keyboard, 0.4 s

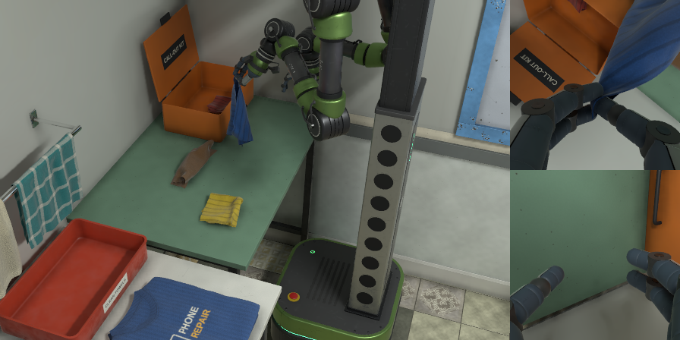R 159 1269 2156, -44 88 16, -83 -47 30, 60, tips 0 -39 145, 12 38 147, -12 38 147. L -46 1070 1932, -55 66 51, -12 55 -83, 0, tips 0 5 142, 12 -1 145, -12 -4 143. Base. Camera 1401, 1 60 80, 100 -1 0

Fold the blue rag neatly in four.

R> x1 L> a6 s13 k11 e2 j6
